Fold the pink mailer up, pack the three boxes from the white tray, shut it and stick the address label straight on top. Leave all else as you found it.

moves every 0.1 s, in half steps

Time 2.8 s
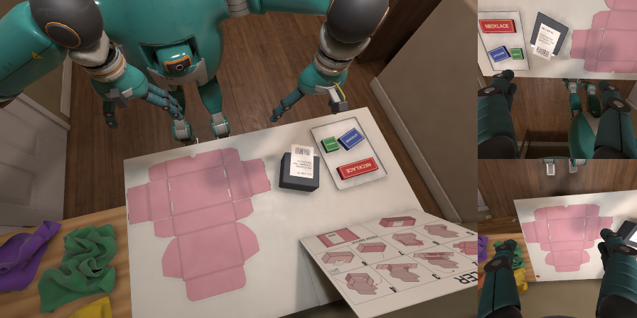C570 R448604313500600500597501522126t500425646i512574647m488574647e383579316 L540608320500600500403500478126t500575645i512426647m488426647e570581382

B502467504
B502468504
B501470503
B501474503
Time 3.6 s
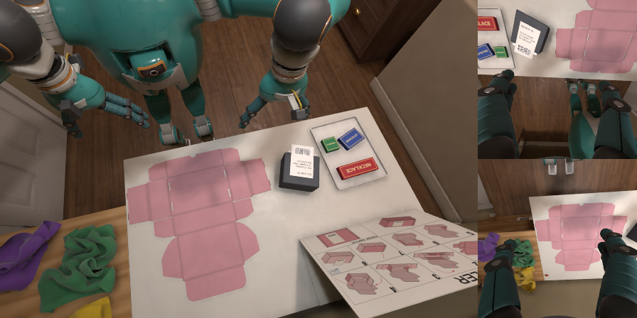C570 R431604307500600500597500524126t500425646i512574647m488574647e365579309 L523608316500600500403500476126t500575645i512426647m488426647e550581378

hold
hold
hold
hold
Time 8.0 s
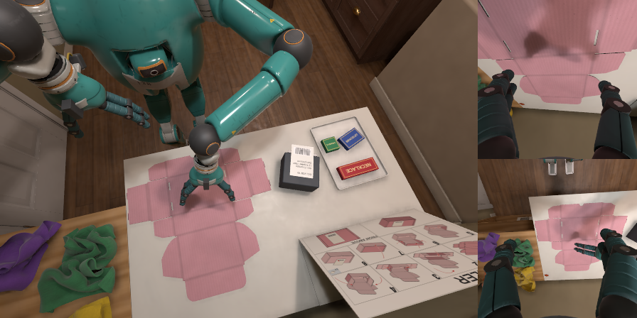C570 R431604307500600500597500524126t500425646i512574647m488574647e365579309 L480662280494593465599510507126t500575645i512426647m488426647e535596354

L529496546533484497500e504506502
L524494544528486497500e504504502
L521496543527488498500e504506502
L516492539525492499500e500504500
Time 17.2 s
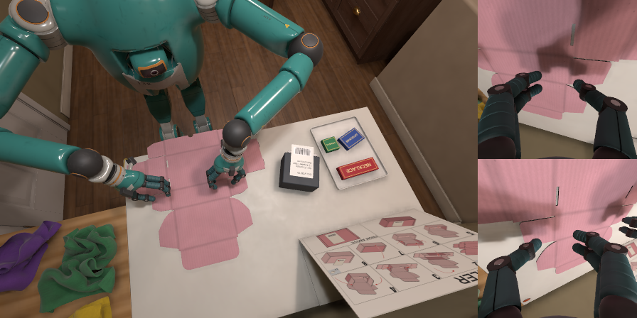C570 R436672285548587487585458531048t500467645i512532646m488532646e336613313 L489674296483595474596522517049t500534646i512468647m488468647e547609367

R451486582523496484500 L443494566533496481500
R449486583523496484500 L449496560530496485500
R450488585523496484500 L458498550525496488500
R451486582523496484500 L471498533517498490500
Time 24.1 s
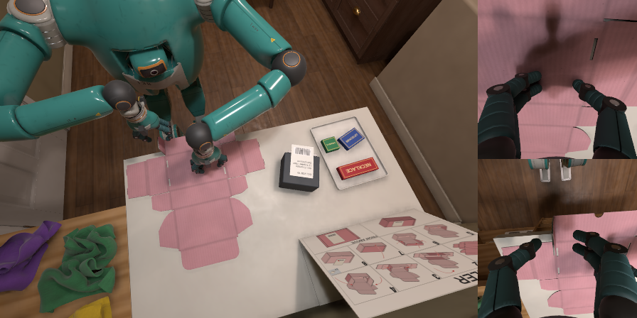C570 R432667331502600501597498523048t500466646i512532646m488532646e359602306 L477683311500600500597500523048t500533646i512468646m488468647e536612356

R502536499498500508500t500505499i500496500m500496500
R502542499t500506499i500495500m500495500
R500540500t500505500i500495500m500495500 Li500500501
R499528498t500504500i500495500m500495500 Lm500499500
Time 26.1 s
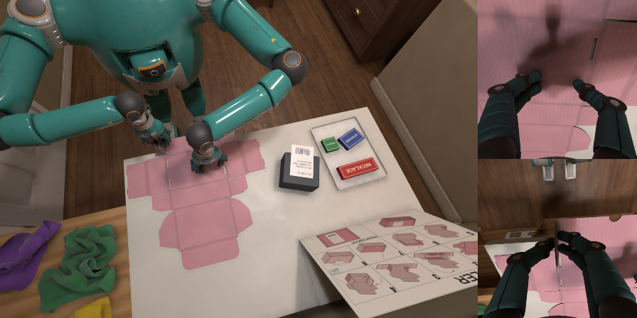C570 R431677331500600500597500523000t500490646i512507647m488507647e361608306 L477681311499600500597501523049t500534646i512468647m488468647e536612356

Rt500511494i500492495m500492495 L500452500e505468501
Rt500512494i500491496m500491496 L501456502
L500470500t500499500
L500486500
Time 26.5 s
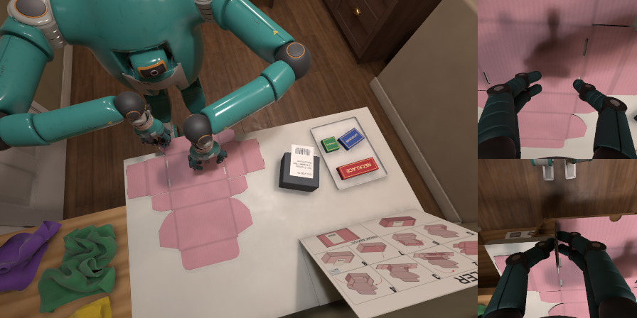C570 R431677331500600500597500523000t500491645i512506646m488507646e361608306 L477673311499600499597501523049t500533646i512468647m488468647e537606356

L500496500
L500500500
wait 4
R499500503
hold
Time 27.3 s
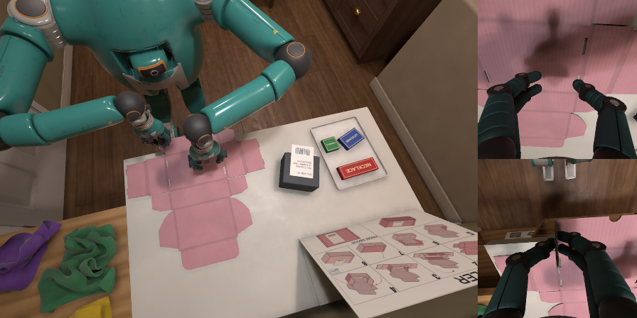C570 R431677331500600500597500523000t500491645i512506646m488506646e361608306 L477673311499600499597501523048t500533646i512468647m488468647e537606356

hold
hold
R495500499500502500500 L492500486504502502500
R485498497 L483500471509502504500
R472498496500504500500 L470500448514504504500
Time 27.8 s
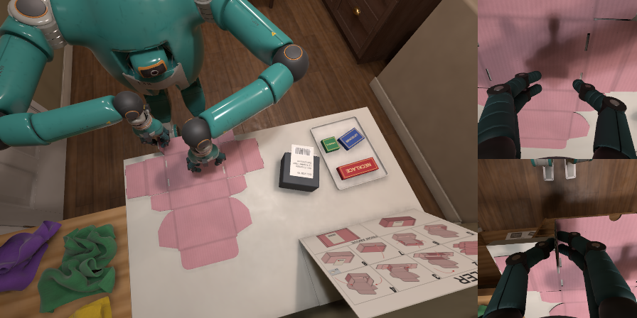C570 R430676331500600500598500522000t500491645i512506646m488507646e359608306 L475673308497600503598502522048t500533646i512468647m488468647e534606354

R465498495500506500500 L460500431517506506500
R462500494500506500500 L453498423518506508500
R463502496500506500500e462490506 L454498422518506508500
R470502497500506500500 L460500431516506507500
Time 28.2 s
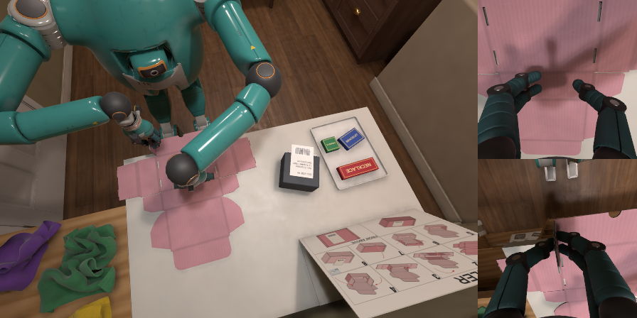C570 R422676330500600500598500518000t500491645i512506646m488507646e351607307 L466672293493598517598504518048t500533646i512468647m488468647e515609342

R479502496 L465500440513504506500
R487502498501502502500 L474500452510502506500
L486500471506502503500
L496500486
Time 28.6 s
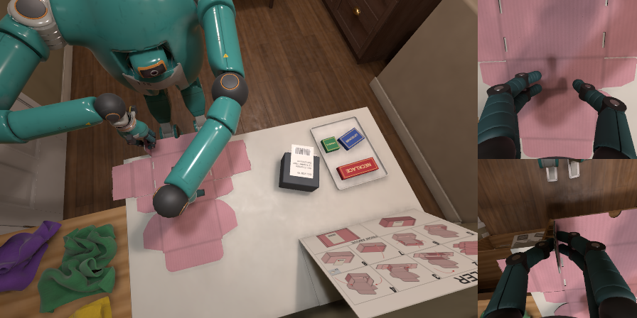C570 R418677329500600500599500516000t500491645i512505646m488507646e348606308 L459672283489596526599507515048t500533646i512468647m488468647e496610336

L500502496
R500500500i500493497m500490495
hold
L502500499
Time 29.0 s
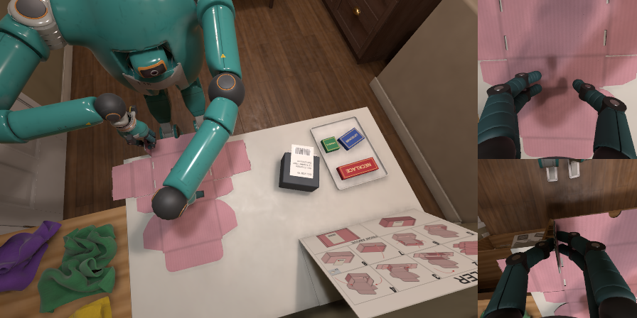C570 R419676329500600500599500516000t500491645i512506646m488507646e348606308 L459672282489596526599507515048t500533646i512468647m488468647e495610335

L504506502500498500500
L510518508500494500500
L514532512500492500500
L515540514500490500500
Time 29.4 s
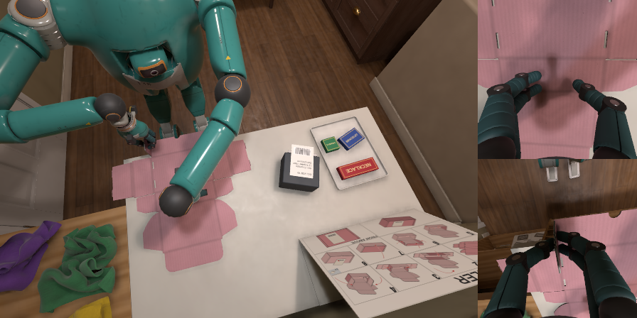C570 R419677329500600500599500516000t500491645i512506646m488507646e348606308 L461677284488596526598507520048t500533646i512468647m488468647e499612336

R502494499 L513542513
R502484496503498501500 L507534508500496500500
R503466489507494500500 L502522503
R504446479510492501500 L500516500
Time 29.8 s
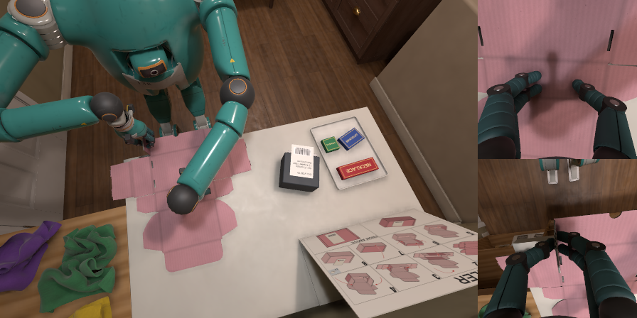C570 R419671328499600504598500519000t500491645i512506646m488507646e347604308 L463682286488596525597506522047t500532645i512468647m488468647e502616338

R507432468514492504500 Lt500501500
R510426457516494504500
R514424448518496503500 Lt500502501
R516428440516498504500
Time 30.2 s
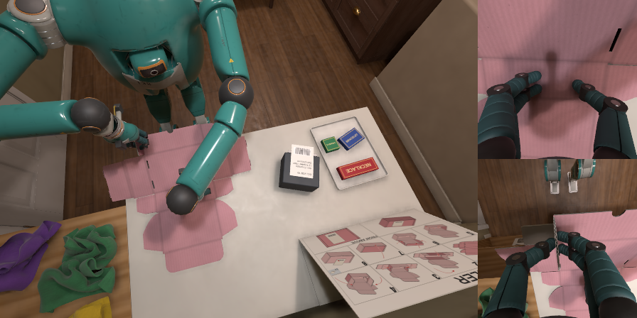C570 R421655319496598517597500522000t500491645i512506646m488507646e348597308 L463682286489596525597505523047t500532645i512468647m488468646e501616338

R517438434516500504500
R518446427515500503500 Lm500501501
R521454421515500503500e541486495 Lt500503502
R520464416516500504500e553488495 Lm500501500
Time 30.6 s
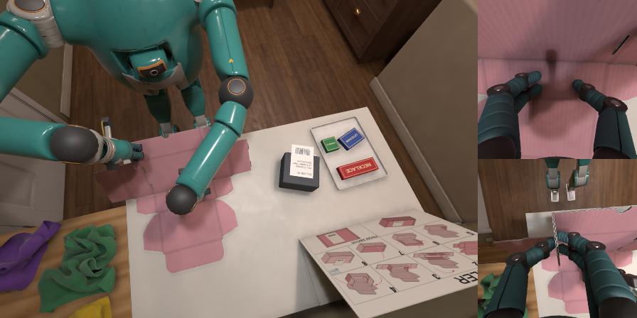C570 R425644303494595530597500522000t500491645i512505646m488507646e355593307 L463682285489596525597506523047t500532645i512468647m488468647e501616337

R521474413515500505500e569494494
R523484412514500504500e575494498
R520494419511500503500e580486502 Lm500499500
R516498433509502504500i500495498e577494506 Lt500504502
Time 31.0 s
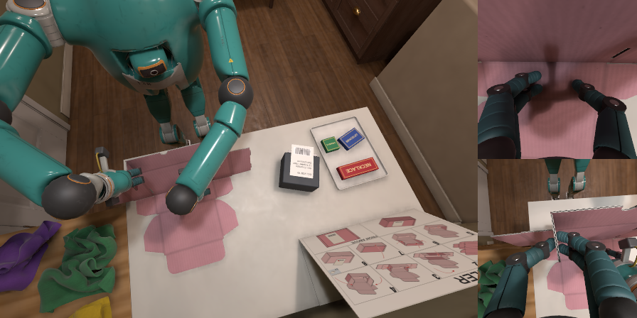C570 R428640286491591541597500523000t500491645i512505645m488507646e372592306 L463682285489596525597505522047t500532645i512468647m488468647e501616337

R509500460504502502500e547500505 Le504502502
R499504503497500499500e488498500 Lt500505501
R489502537489500497500e440490496 L499512503
R484506560486502496500e417488497 L499506505499500503500
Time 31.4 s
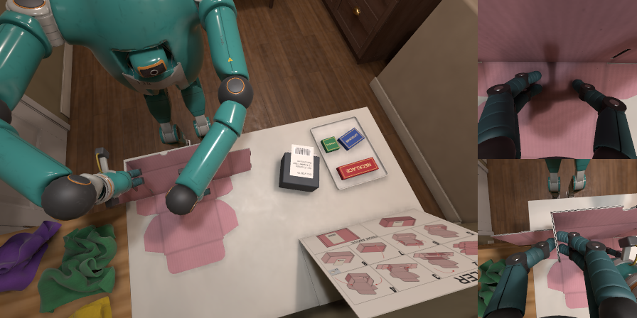C570 R428641289491592538597500523000t500491645i512505646m488507646e372591307 L462682285489596525597505522048t500533645i512468647m488468647e501615337

R482510576485502497500 L501492509496500500500t500505501
R481518583484502496500 L501466518490500499500
R481524586484502496500 L499442526486498496500t500501500
R480534581485500497500 L492442546482498492500t500498499
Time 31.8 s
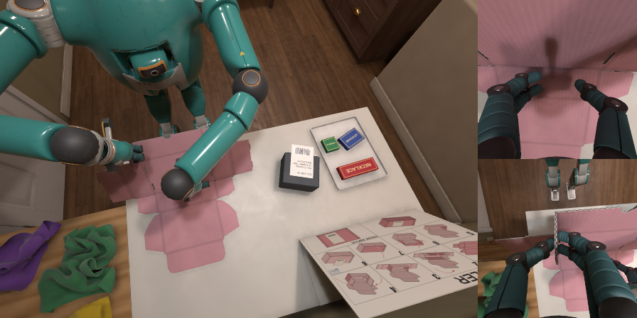C570 R424645306494596526597500522000t500491645i512507646m488506645e356589307 L462674290492598517597505523051t500536646i512468647m488468647e510611340

R481542571486500496500i500492497m500492497 L489458564479498492500t500497499
R485542557489500497500 L484484579479500492500e558476528
R487542549489500497500 L481512583482500492500e543488521
R489544544489500497500 L481534571490500494500t500499500
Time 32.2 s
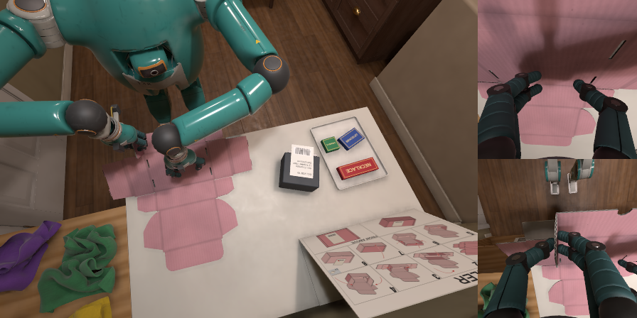C570 R421655319496599516597500523000t500491645i512507647m488506645e349591309 L459672306498600501597502523049t500534645i512468647m488468647e523606345

R490546538492500498500 L484550551496500498500
R491546533492502498500i500491496 L489550529
R492548530490502499500 L495554519i500499501
R495544526489500497500 L498550513
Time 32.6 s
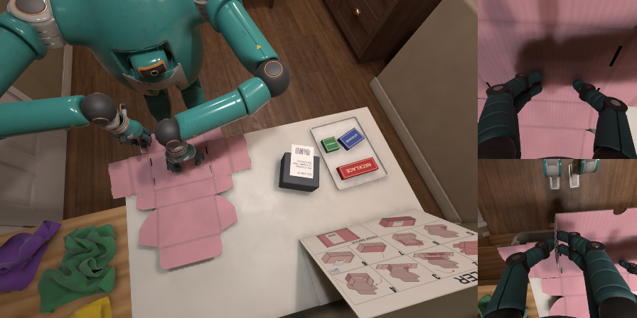C570 R419666326498600508598500522000t500491645i512507647m488507646e348596308 L457680311498600499597503523047t500533645i512469645m488468647e524610346

R497542523489500497500 L500544507
R497540518492500498500 L500536504i500498502
R496534514494500497500 L500528504i500497502
R498520508495500499500
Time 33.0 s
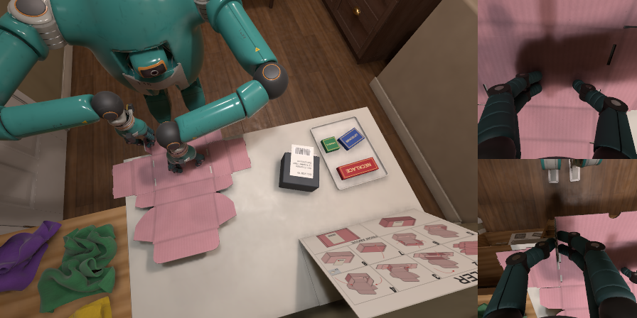C570 R419674330500600501597499522000t500491645i512506647m488506646e348601308 L457683312499600499597501523047t500533645i512469646m488468647e523612346

R498512501
R499510498 Lt500501501i500497501
hold
hold
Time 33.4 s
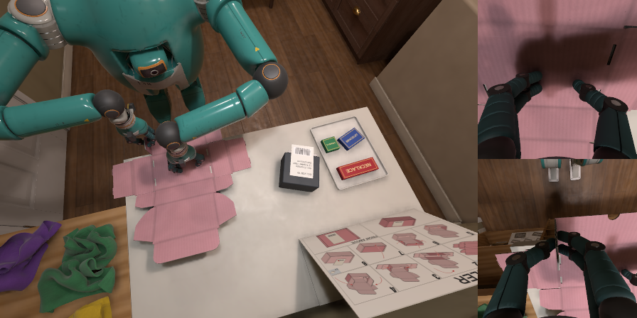C570 R419675331500600500597500522000t500491644i512506647m488506646e349602308 L457683312499600499597501523047t500533645i512469646m488468647e523612346

R499510494t500510496m500492498 Lt500501502
Rt500505498i500496498m500496499 Li500496501
Rt500499500i500501500m500500499
R500506493t500498500i500502500m500501499
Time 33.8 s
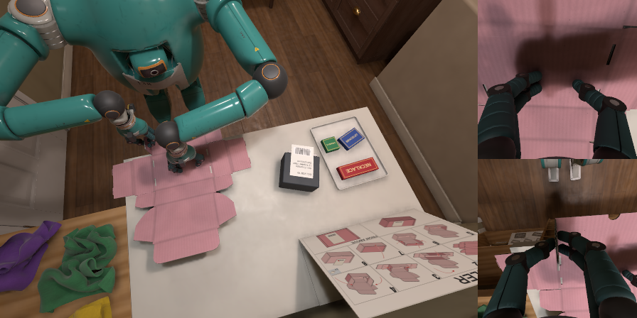C570 R418676331500600500597500522000t500490645i512507647m488508646e348602308 L457683312500600499597500523047t500532645i512469647m488468647e523612346

Rt500497500i500503500m500503500
Rt500496500i500504500m500504500
Rt500490500i500511500m500510500 Lt500502501i500496501
Rt500483501i500519500m500518501
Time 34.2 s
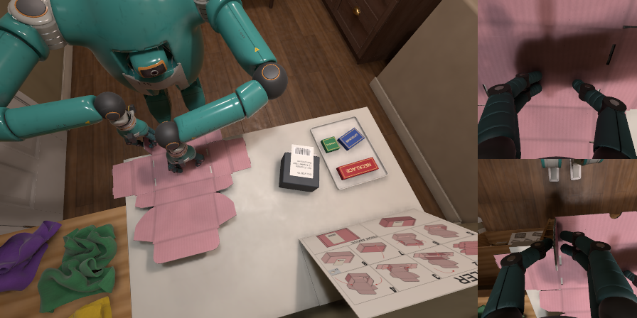C570 R418676330500600501597500522015t500482645i512515647m488514646e349603308 L457683312500600499597500523047t500532646i512469647m488468647e523612346

Rt500482501i500520500m500519501
Rm500514501
Rt500494500 Li500495501
Lt500503501
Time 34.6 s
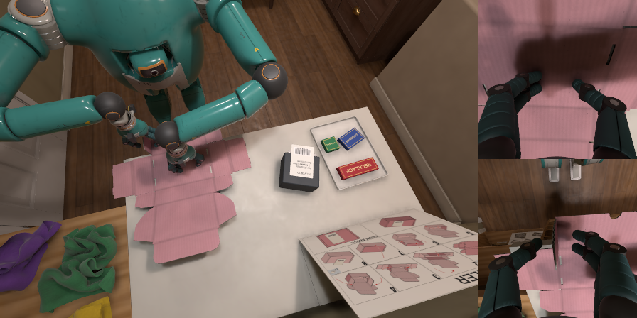C570 R418676330500600501597500522047t500467646i512532647m488531647e349603308 L457683312500600499597500523047t500533645i512469647m488468647e523612346

hold
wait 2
R501492497
R501482497
R501466497
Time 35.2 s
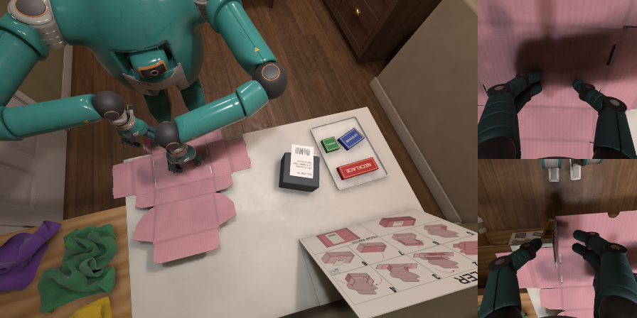C570 R418674330500600501597500522047t500467646i512532647m488531647e348602308 L457683312500600499597501523047t500533645i512469647m488468647e523612346

R501452495 Lt500503501i500494501
R500446488500500496500
R498450480499498491500
R497466467501498481500
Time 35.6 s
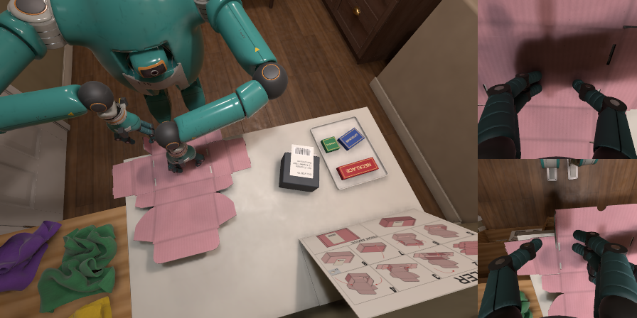C570 R418663328503600500597497523047t500467646i512532647m488531647e345595309 L457683312500600499597501523048t500533645i512468647m488468647e523612346

R494480455500498472500 Lt500504501
R492490447500496468500
R491494445499496463500e416504542
R492496442498496462500e418504546
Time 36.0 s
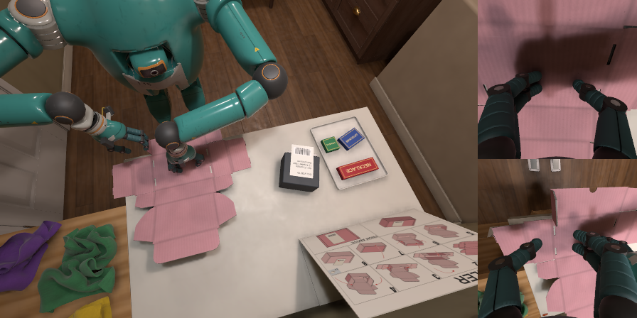C570 R417660317527596501593474525047t500467646i512532647m488531647e327596317 L457683312499600499597501522048t500533645i512468647m488468647e523612346

R491496441498496462500
R492498442499496463500 L502520503501500502500
R492496442499496463500
R491498441499498463500 Lt500504502
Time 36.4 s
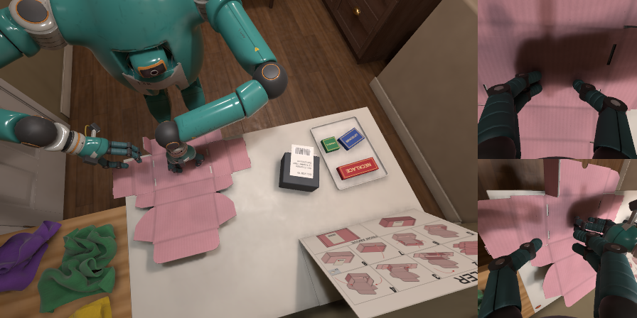C570 R416659305553585502581449528047t500467646i512532647m488531647e314598325 L457683312499600499597501522048t500533645i512468647m488468647e523612346

R490500439499498463500
R489508434498498469500
R491520429499498478500
R493536430499498487500
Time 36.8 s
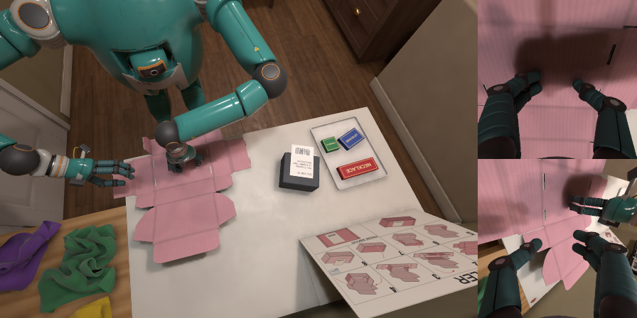C570 R414660291571571502567432530047t500467646i512532647m488531647e310605329 L457683312500600499597500522048t500533646i512467647m488468647e523612346

R496552430e524542481
R504560440e532538476 Lt500504501
R512562453 Li500497500
R522552473
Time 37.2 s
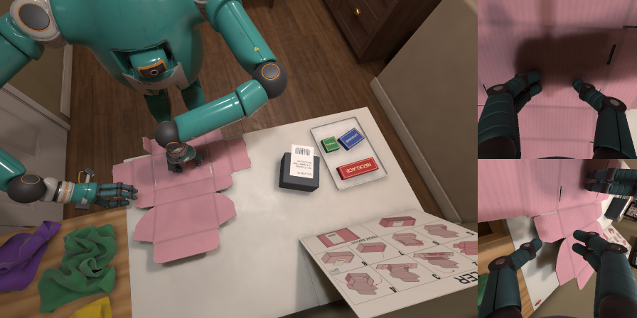C570 R414672278572569503565430530047t500467646i512532647m488531647e317615324 L457683312500600499597500522048t500533646i512467647m488468647e523612346

R531534489
R534508503
R533486513499500503500 Li500498501
R535466524500502507500 Lt500504501
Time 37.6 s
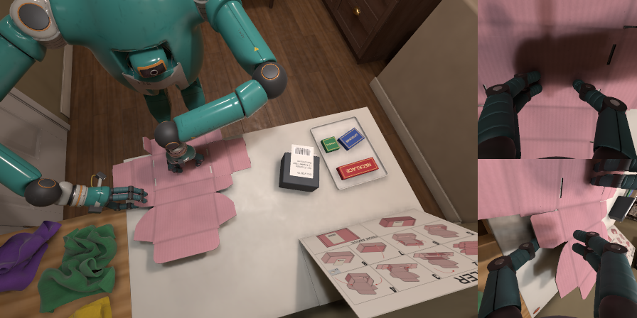C570 R421675278572570502566431530049t500466646i512532647m488531647e322617321 L457683312500600499597500522049t500533646i512466646m488468647e523612346

R531456528502504515500 Li500499501
R536456530503504521500
R547464528505502527500t500502500e548446467 Lt500504501
R555478523503502528500
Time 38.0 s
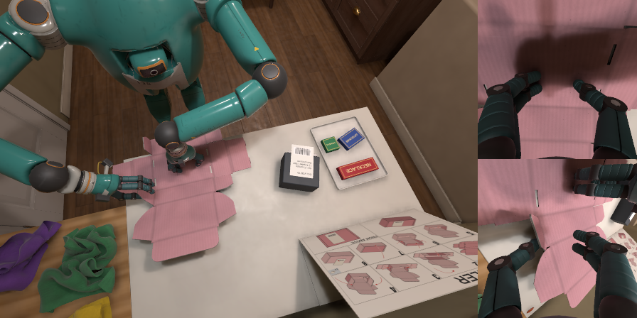C570 R429666284560580502576442527049t500465646i512532647m488531647e328606316 L457683312500600499597501522049t500534645i512467647m488468647e523612346

R564492518503504528500t500503499
R563508509503504524500 Li500499500
R559520502503502517500t500503499
R550530494502500511500
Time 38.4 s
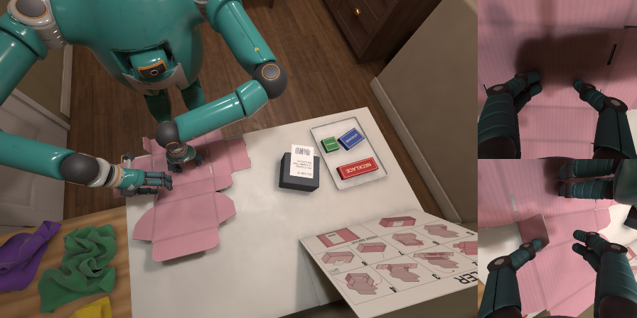C570 R442667287545589502586456525047t500467645i512532647m488531647e345603309 L457683312500600499597501522049t500533645i512467647m488468647e523612346

R540538486501500506500 Li500500501
R528540484
R517538485
R510528489
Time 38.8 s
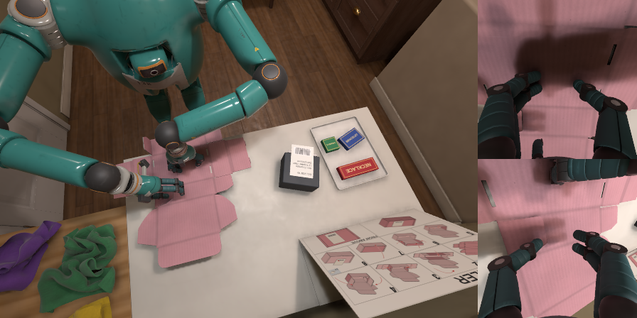C570 R448675284543590503587458524046t500468645i512532647m488531647e354608307 L457683312499600499597501522049t500534645i512467647m488468647e523612346

R505516493t500500501 Li500500501
R502508496t500499501 Lt500503502
Li500501500
hold
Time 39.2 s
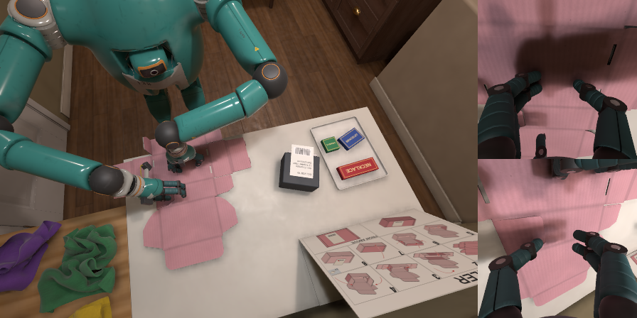C570 R449677283543590502587458525046t500469645i512532647m488531647e355609307 L457683312499600499597501522049t500533646i512467647m488468647e523612346

R498500501t500498501e497490499 Lt500503501
R491488505
R484472509t500498500
R473460513t500498500
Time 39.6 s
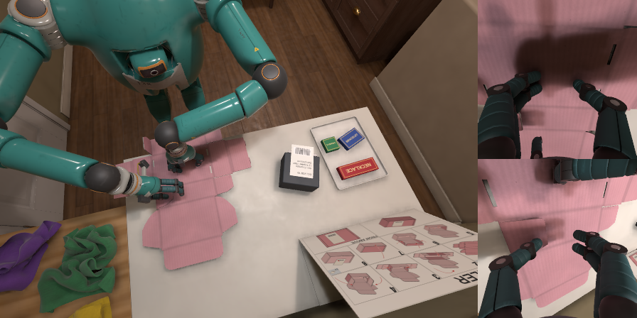C570 R447674284543590502587458525047t500467646i512532647m488531647e352607307 L457683312500600499597500523049t500533646i512467647m488468647e523612346

R462454515 Li500502500
R452458509
R445468502t500501500
R452480498500500500500
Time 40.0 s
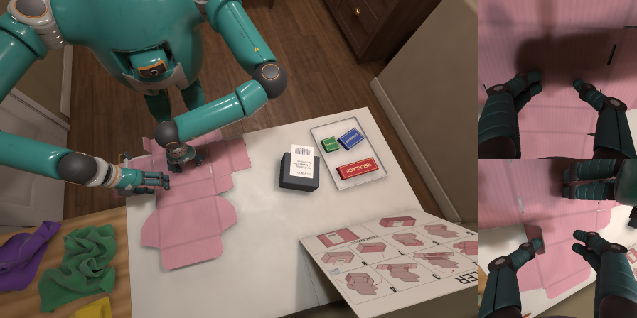C570 R437665287543590502587458525049t500466646i512532647m488531647e342601310 L457683312500600499597500522049t500533646i512467647m488468647e523612346

R463490496 Lt500502501
R479496496 Li500502500
hold
Li500503500
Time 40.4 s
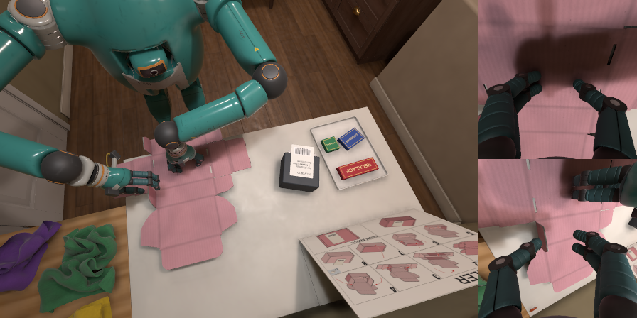C570 R431663286543590502587458524048t500467646i512532647m488531647e337600312 L457683312500600499597500523049t500534646i512467647m488468647e523612346

R502502499
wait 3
R501502497
hold
Li500503500
Lt500501501
hold
